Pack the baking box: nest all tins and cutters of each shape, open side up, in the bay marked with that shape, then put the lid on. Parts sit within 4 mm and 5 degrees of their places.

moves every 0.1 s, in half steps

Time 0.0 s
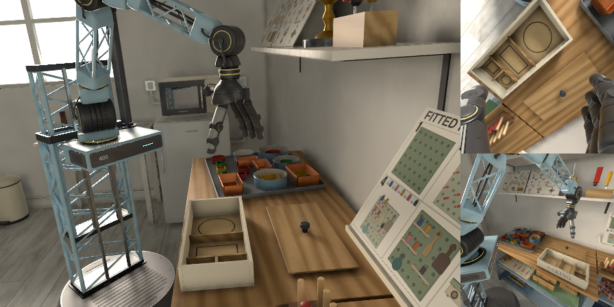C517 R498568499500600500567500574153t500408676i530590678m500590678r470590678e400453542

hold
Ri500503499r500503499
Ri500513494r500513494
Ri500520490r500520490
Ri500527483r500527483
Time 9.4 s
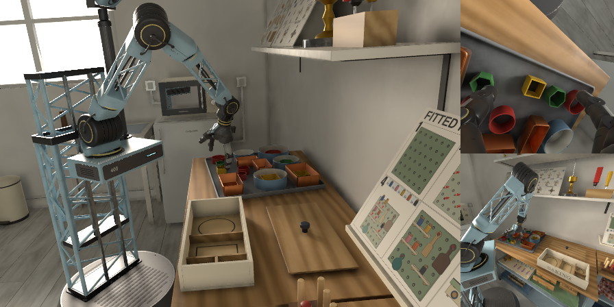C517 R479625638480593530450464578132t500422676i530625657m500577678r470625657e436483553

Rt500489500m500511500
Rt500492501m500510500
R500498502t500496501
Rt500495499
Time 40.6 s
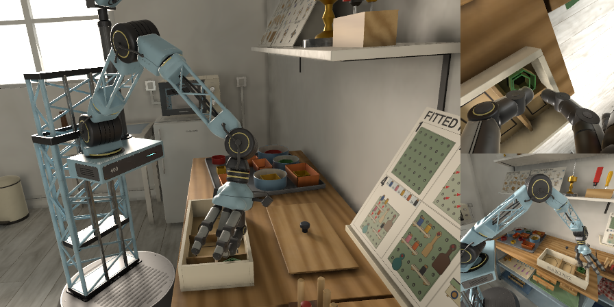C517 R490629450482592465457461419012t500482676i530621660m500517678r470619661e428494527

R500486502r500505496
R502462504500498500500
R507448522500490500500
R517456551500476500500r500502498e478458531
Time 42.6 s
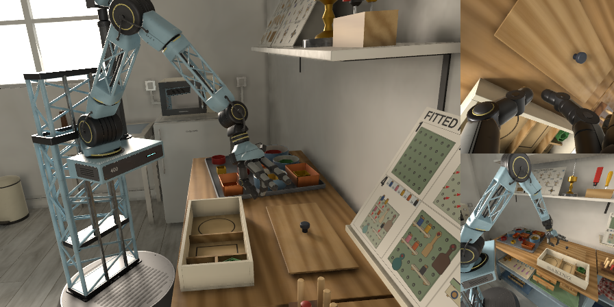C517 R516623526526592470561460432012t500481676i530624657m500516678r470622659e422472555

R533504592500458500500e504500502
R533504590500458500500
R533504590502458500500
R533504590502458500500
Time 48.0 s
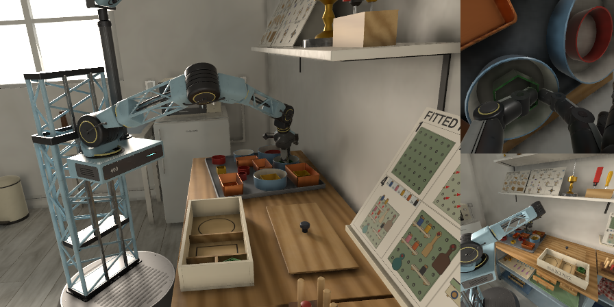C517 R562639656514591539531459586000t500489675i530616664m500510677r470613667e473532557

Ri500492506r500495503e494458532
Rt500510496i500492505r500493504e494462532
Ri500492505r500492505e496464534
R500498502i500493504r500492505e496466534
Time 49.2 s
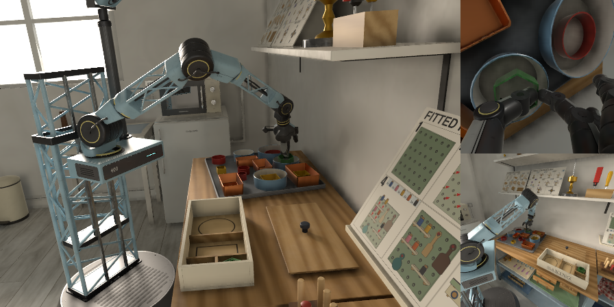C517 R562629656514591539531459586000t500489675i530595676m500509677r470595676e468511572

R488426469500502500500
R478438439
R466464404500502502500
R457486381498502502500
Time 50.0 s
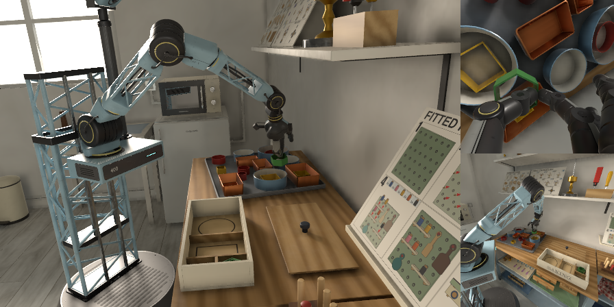C517 R548618615515592536534461585000t500489675i530595676m500509677r470594676e448496549

R452498369498502504500
R453496371498502502500
R453498371498502502500
R453498371496502502500
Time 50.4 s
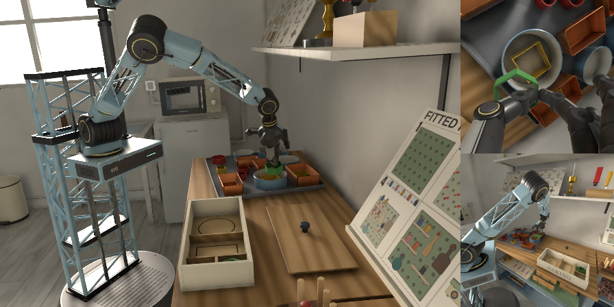C517 R538617589515593535536462585000t500489675i530595676m500509677r470594676e436493536

R452498369496502504500
R451496371e439500444
R453498371498502502500e441500448
R453498371498504502500e444496461
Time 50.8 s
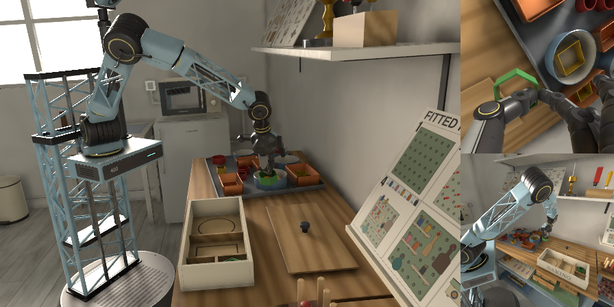C517 R529617562515593533537464586000t500489675i530595676m500509677r470594676e423492524

R453498373e450492471
R451498371498502502500e460482494
R453498371498502502500e475470517
R453496373496504502500e483472521
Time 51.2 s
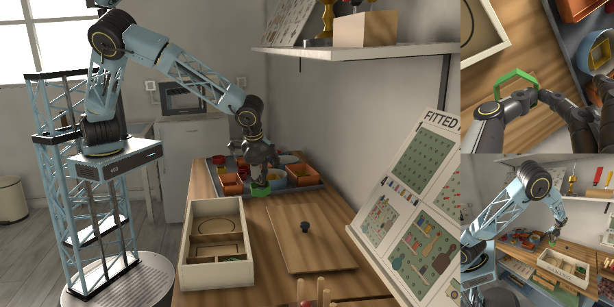C517 R520616535514594532539465585000t500489675i530595676m500509677r470594676e414488522

R453496371e487480513
R452498369496502502500e492488508
R453496371496502502500e500494506
R455498373496504504500e500502500
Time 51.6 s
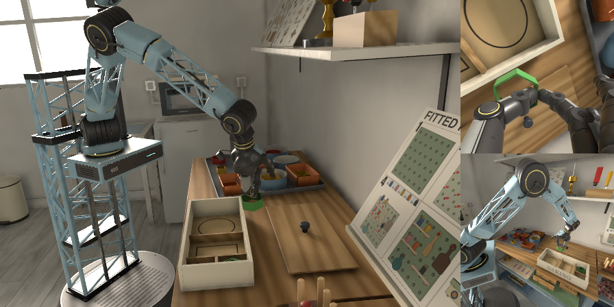C517 R511616508514594529541467585000t500489675i530595676m500509677r470594676e412485523

R453496371e500508492
R453498371498502502500e501514484
R453498371496502502500e501518480
R453500373e505522478
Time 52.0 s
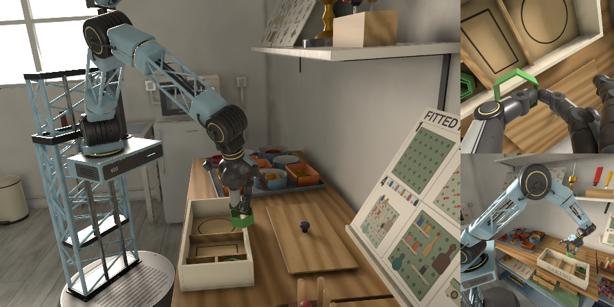C517 R502615482514595528543469585000t500489675i530595676m500509677r470594676e412488520

R453502377496504502500e509528477
R459506387e510530475
R467514408e510532475
R476516432498502502500
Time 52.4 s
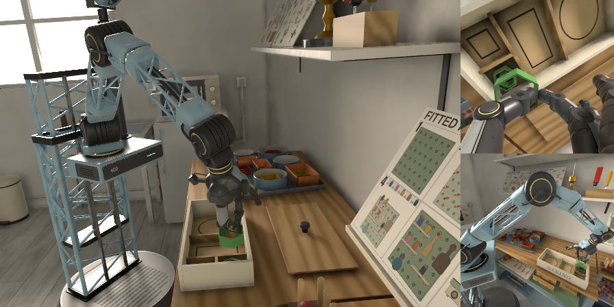C517 R494617460514595527544470585000t500489675i530595676m500509677r470594676e413494515

R488510465
hold
R500500502498500500500
hold
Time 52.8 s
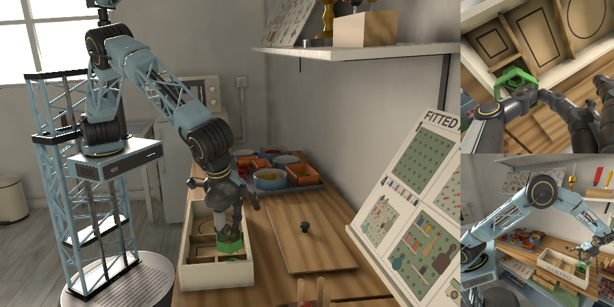C517 R493618457513596526545471584000t500489675i530595676m500509677r470594676e414497513

R500500500
R500504500498500500500
R500520500494500500500
R500538502492500500500
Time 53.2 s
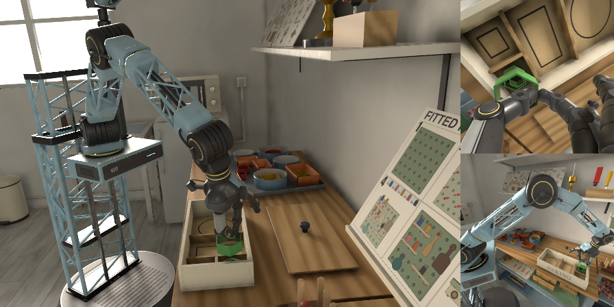C517 R493620457513596523545473585000t500489675i530595676m500509677r470594676e414496513

R502550502
R500556500
R500554500
R500542500
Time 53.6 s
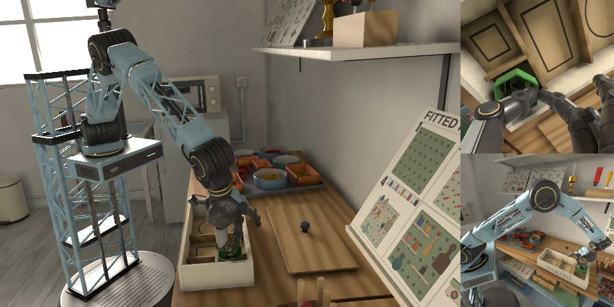C517 R494631457513597522545474585000t500489675i530595676m500509677r470594676e416500511

R500530500t500511495m500485494
R500522500
hold
hold
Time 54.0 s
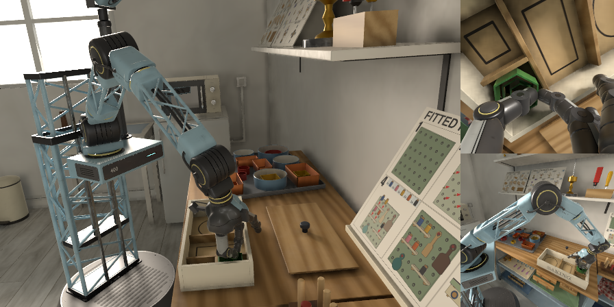C517 R494635457513597522545474585000t500489675i530595676m500509678r470594676e416503509

hold
hold
Rt500507497m500490496
Rt500502499m500498499
Rt500499500m500501500
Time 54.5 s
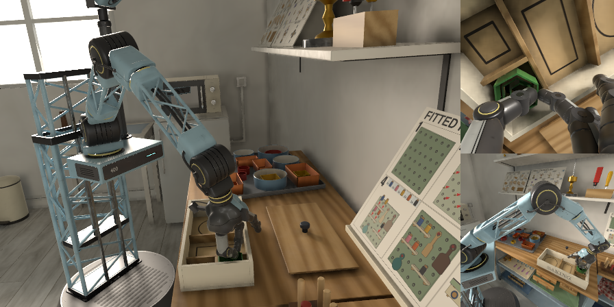C517 R494635457514597522545474586000t500488676i530595676m500510678r470594676e416503509

hold
Rt500499500
Rt500499500m500501500
Rt500496500m500504500
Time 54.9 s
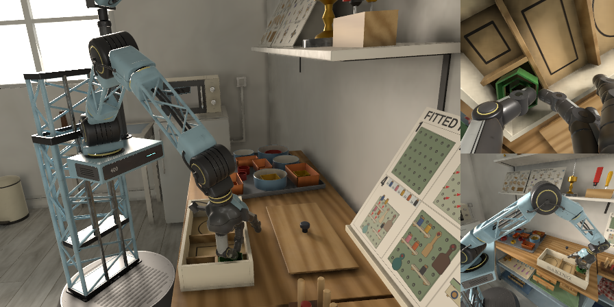C517 R494635457514597522545474586002t500486676i530595676m500511678r470594676e416503509

Rt500494500i500512493m500506500r500513494
Rt500495500i500519490m500504500r500517491
Ri500520488r500517490
R500498500t500499500i500516489r500516489
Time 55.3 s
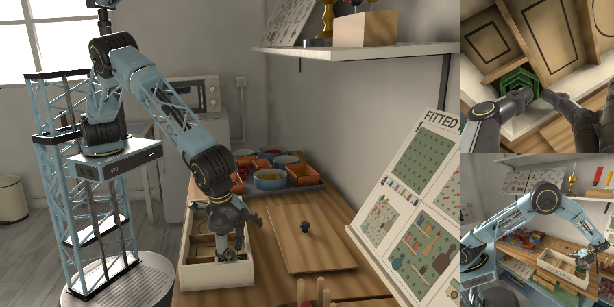C517 R494635457514597522545474586012t500481676i530615666m500516678r470612667e416503510

R500488500i500510492r500513490
R500476500i500509492r500509492
R500462500i500505496r500505496
R500462500i500505496
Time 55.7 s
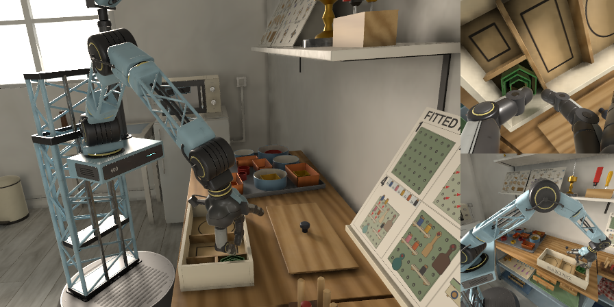C517 R494629457514597522545474586012t500481676i530622659m500516678r470624657e415500511

R500476500r500501499
Ri500502498
Rr500501499
Rr500503497
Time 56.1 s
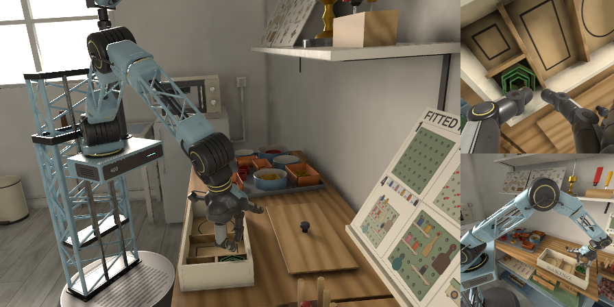C517 R494628457514597522545474586012t500481676i530623659m500516678r470621660e415499512

R500490504r500503497
R499468510500498500500r500504496
R498452530500496502500
R496462570500492502500
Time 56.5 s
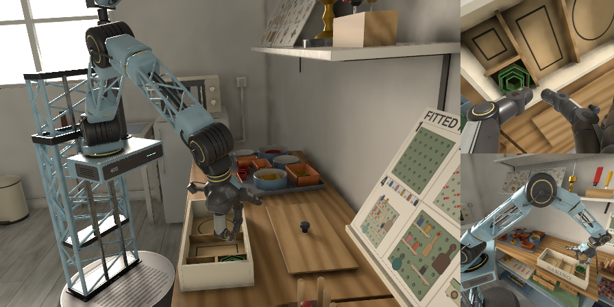C517 R493621461513597522544475586012t500481676i530623659m500516678r470621660e414495514

R496484610498490502500
R494498630498488502500
R494500634498488502500e500444566
R492502632498486502500
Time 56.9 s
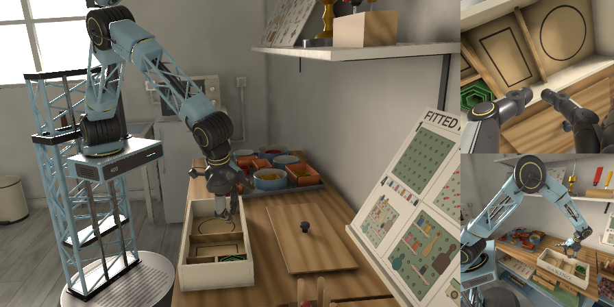C517 R491621487510597521537477590012t500481676i530623659m500516678r470621660e412483526

R494502632498486502500
R494502632500486502500
R494502632500488502500
R492502632500488502500
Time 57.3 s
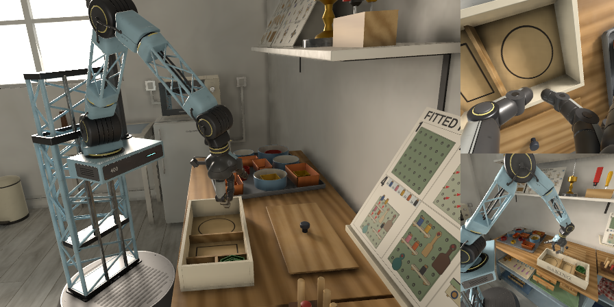C517 R490621514508598520528478593012t500481676i530623659m500516678r470621660e411474539

R492502634498488502500
R494502632498486502500
R494502632498486502500
R494502632500486502500
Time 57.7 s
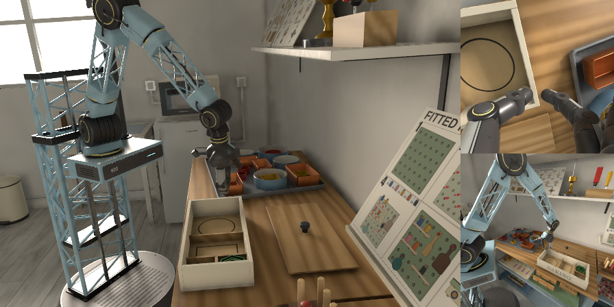C517 R488622541505598519520481596012t500481676i530623659m500516678r470621660e411468551

R492502632500488502500
R494502632498488502500e508480561
R492502632498488502500e508482563
R494502632498486500500e509486559
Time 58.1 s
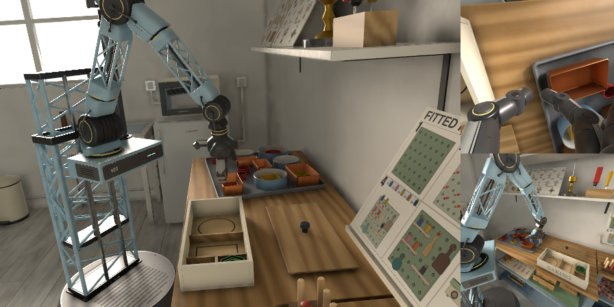C517 R486622568502598517511483598012t500481676i530623659m500516678r470621660e412464563

R492502630500486500500e509488553
R494500632500486500500
R494502632498488502500
R492502632498488502500
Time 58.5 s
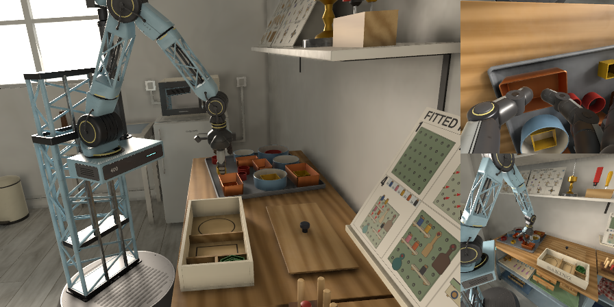C517 R484623595500599515502485599012t500481676i530623659m500516678r470621660e414462575

R492502632498488500500
R494502632498486500500
R494502632500486500500
R494502632500486500500
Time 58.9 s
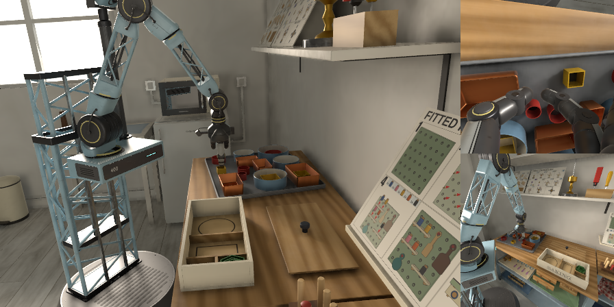C517 R482623622499599514493486599012t500481676i530623659m500516678r470621660e417462586

R493504628498488500500
R493516622498488500500
R494528608500490500500e544524537
R495534582500492500500e551530513
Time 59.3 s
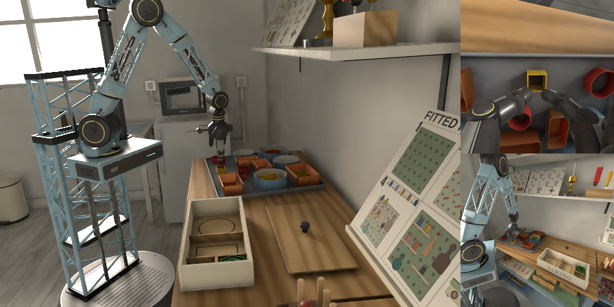C517 R480627646498599512485488598012t500481676i530623659m500516678r470621660e424465597

R499532556e546528499
R498520528e528518496
R500508508502498498500
hold
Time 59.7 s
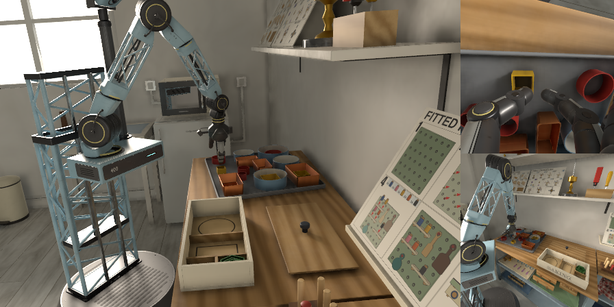C517 R480631651498599512483488598012t500481676i530623659m500516678r470621660e430468598

hold
R502516498
R502530498500498500500
R502536498
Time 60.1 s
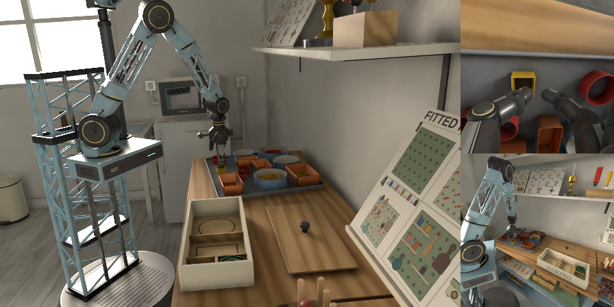C517 R480635651498599512483487598012t500481676i530623659m500516678r470621660e433470598

R500528500e526518496
R500522498e523516489
R500520498e519514491
R500514500e512510497
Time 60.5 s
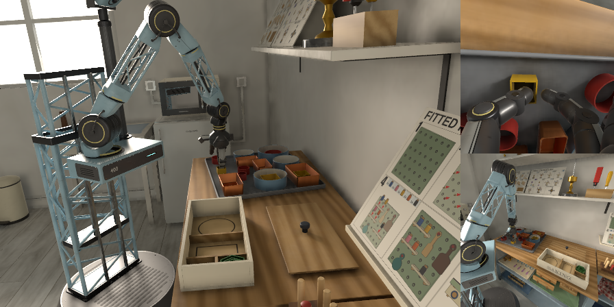C517 R480640651498599512482487598012t500481676i530623659m500516678r470621660e437474597

Re504504500
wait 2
Rt500504500i500502498m500497500r500503497
Rt500505500m500495500
Rt500505500
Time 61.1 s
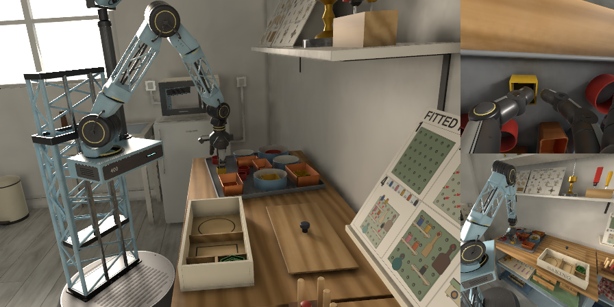C517 R480640651498599512482487598007t500484676i530622659m500514678r470621661e438474597

Rt500505500m500495500r500504496
Rt500505500m500495500
Rt500501499m500499499
Rt500504498i500501499m500493497r500503497
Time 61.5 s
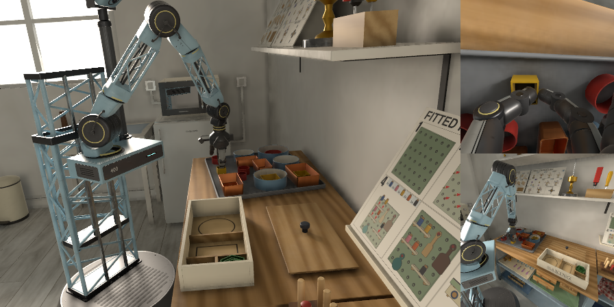C517 R480640651498599512482487598000t500487676i530622660m500510679r470620661e438474597

Rt500508496i500497502m500486493r500499501
Rt500511495i500493505m500483492r500495504
Ri500493506r500494505
R498490500i500495503r500493505
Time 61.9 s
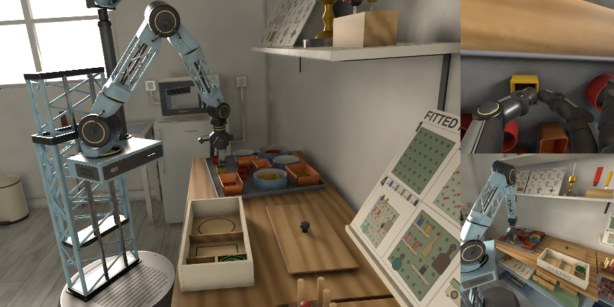C517 R480640651498599512482487598000t500488675i530612668m500509677r470615665e438474597

R498472500i500498502r500494504
R500450498i500496502r500496503
R500434492i500493504
R498436474
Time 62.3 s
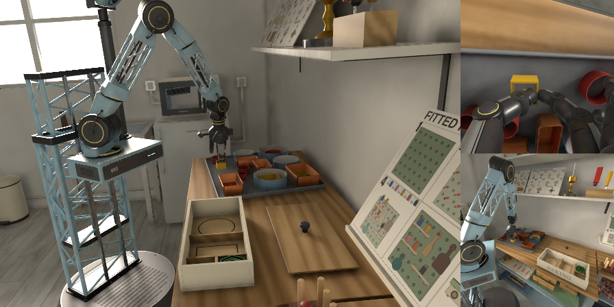C517 R481631650498599512482488598000t500488675i530607671m500509677r470607671e431469594

R495450446i500493504r500501499
R495470420500502502500
R494486405i500495502
R492494401500502500500
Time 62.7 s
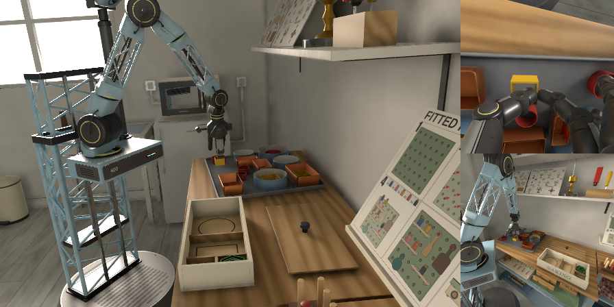C517 R480623636498599512483488598000t500488675i530599674m500509677r470604673e422464585

R492496401498502500500i500497501
R494494401i500497501
R494496401498502502500
R494496401
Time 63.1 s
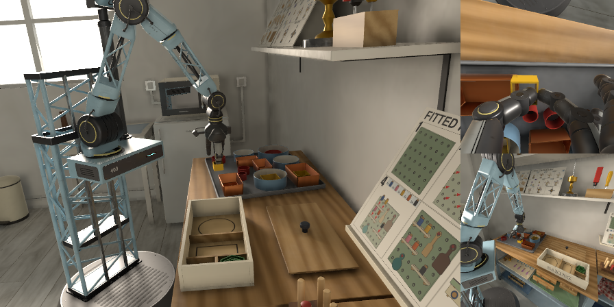C517 R479623616498599512484488598000t500488675i530596676m500509677r470603673e416462576

R492494401498502500500
R492494401498504500500
R492494401
R492496401498502500500
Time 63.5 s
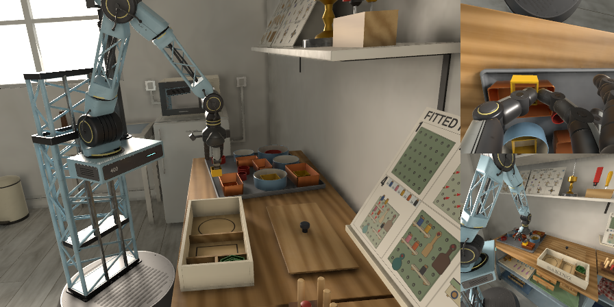C517 R477621596498599511486488598000t500488675i530595676m500509677r470603673e410461569

R494496401
R492494401496502500500
R494494401
R492494401498502500500
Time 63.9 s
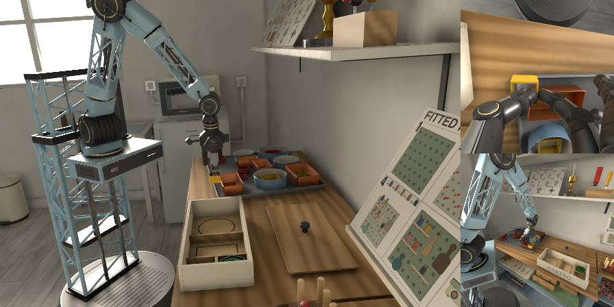C517 R476620575499599510487490599000t500488675i530595676m500509677r470603673e405461562

R494496401498502500500
R492496401
R494496403498502502500
R492494401498504500500
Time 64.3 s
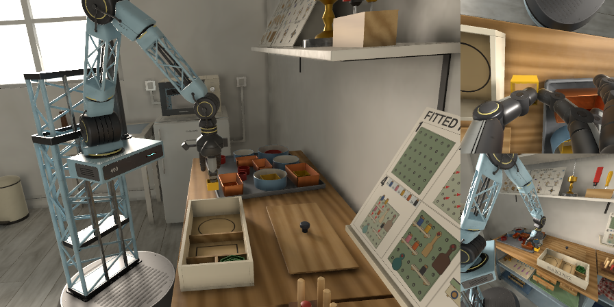C517 R475620555499600510488490599000t500488675i530595676m500509677r470603673e401463554

R492494401
R492494401498502500500e491508475
R494496401496502500500e496510474
R494496403e499508480
